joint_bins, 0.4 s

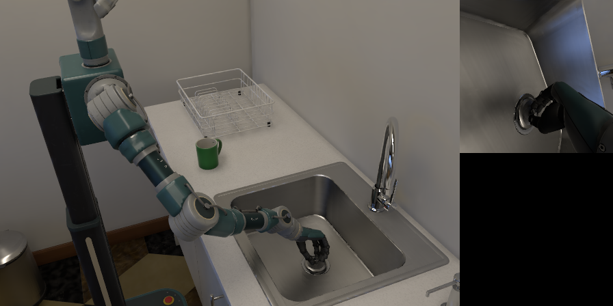R joints 28 45 -58 69 12 -29 26, 572 -346 765, 14 -39 -91, 94 34 0, 12, tips 15 33 124, 21 61 126, 4 61 126, -12 54 122, -27 56 109. Torso joints 834. Camera 34 -1209 1818, 26 80 -54, 94 -34 -6

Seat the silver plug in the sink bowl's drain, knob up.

128 128 128 128 128 128 128 49 126 109 134 129 143 133 127 135 130 128 131 128 128 131 128 128
